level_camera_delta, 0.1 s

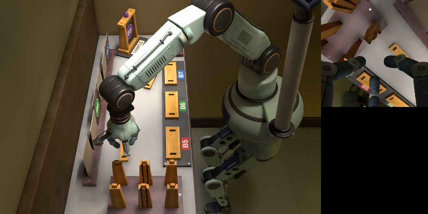R -120 890 611, 0 100 0, -26 0 97, 33, tips 0 -24 146, 22 13 146, -21 12 146. Base. Camera 1095, 0 75 66, 100 1 0

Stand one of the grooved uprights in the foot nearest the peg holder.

R475504476500525500502t500499501i501500501m499501501 B500500500
